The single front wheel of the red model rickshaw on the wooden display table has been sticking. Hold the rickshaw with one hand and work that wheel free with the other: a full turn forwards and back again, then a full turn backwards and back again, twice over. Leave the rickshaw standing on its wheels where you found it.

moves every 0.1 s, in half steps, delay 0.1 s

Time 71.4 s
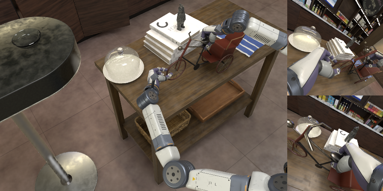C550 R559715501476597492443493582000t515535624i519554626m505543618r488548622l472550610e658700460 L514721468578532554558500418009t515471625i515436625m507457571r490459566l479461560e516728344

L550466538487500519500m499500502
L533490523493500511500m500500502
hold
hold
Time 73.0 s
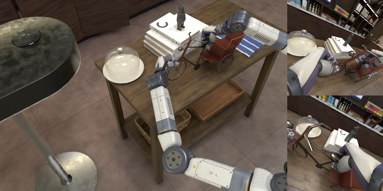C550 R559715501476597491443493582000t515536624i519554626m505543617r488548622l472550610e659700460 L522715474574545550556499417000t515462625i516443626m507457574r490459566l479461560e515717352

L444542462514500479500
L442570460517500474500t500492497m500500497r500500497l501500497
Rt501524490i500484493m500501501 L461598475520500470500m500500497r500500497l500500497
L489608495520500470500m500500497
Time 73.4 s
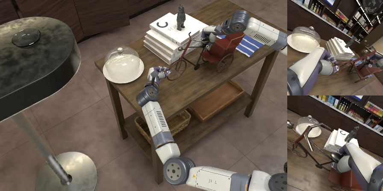C550 R559715501476597491443493582000t515536624i519554626m505543617r488548622l472550610e659700460 L512724467579529554556500417000t515461624i516443626m507457570r490460563l479461556e516727347

L524606517520500470500m500500497r500500497l500499498
Ri501486495m500500501 L553588535520500470500
L561556541517500474500m500500497r500499497l500499498
L558526538513500481500e547526533
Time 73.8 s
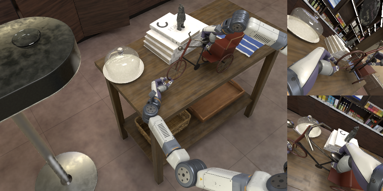C550 R559715501476597492443493582000t515536624i521554626m505543617r488548622l472550610e659700460 L517742471583503556556500417000t515461624i516443626m507456567r490460560l479460554e528743351

L535506524507498489500
Lt502492498m500499499r500499499l500499499
L500500500501500498500
hold
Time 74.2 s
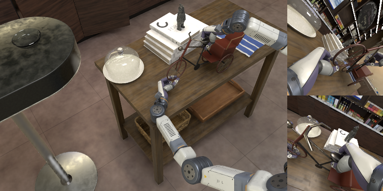C550 R559715501476597491444493582000t515536624i522553626m505543618r488548622l472550610e658700460 L523744475582495557557499418000t515461624i516443626m507456565r490458558l478459552e534746355

Rt501523491i498486495m500499500
hold
Lt501496499i501504499
L501500502t500499500i500501500
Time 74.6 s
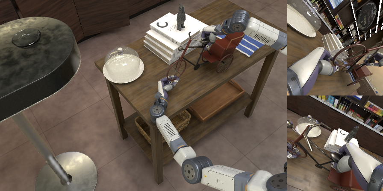C550 R559715501476597491444493582000t515536624i523554626m505543618r488548622l472550610e658700460 L523744475583494556556499417000t515461624i516443626m507455565r490458557l478459552e535746355

Lt500502500i500498500
L500500500t500504500i499496500
Lt500510499i499491499m500500502r500501502l500500501
L497500497499500502500t500520499i499482499m500501505r500501504l500501504
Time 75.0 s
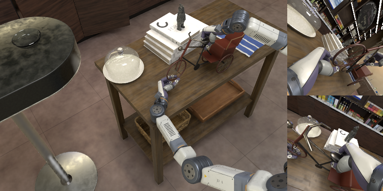C550 R559715501476597491444493582000t515536624i523554626m505543618r488548622l472550610e658700460 L523744476583495556556499417001t515464625i516441626m507455565r490458557l478459552e535746356

Rt502525489i497484493m500506504 L489500493t500517500i499485500m500500504l500501503
L474498483i500491500m499499504l501503504
Rt501524490i498486494m500501500 L454496469t500503500m499500505r500500502l501501503
L437494456r500500502l501501503
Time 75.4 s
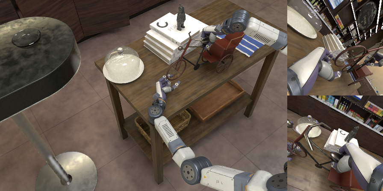C550 R559715501476597491444493582000t516536623i521553625m505543618r488548622l472550610e658700460 L520744473583495556556500417026t514482624i515425625m506455570r490459561l478461556e534746355

R496504499504500499500 L427492447m500500502r500500502
R493506496507500496500t501523491m500499500 L424486444499500502500m500500501r500500502l500500502
R488512493511500490500 L433474441496500507500r500500502
R482518489514500487500t502524490i497485494m500505504 L446458438490500514500e450476439
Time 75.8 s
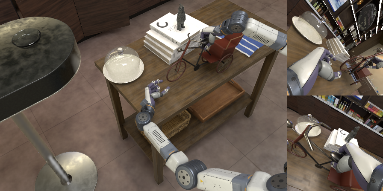C550 R559716500479597493444494582000t516536624i523553625m505543618r488548622l472550610e657700459 L506742463583496556556500417026t515482624i515425625m506456573r490459564l479461559e528744350

R479524486515500483500 L459444435486500521500r500501501
R477524484517500482500t501523491i497487495m500500499 L471434436483500524500r500501501
R479526486515500481500 L482440443483500524500
R484522492514500487500 L490454458487502519500
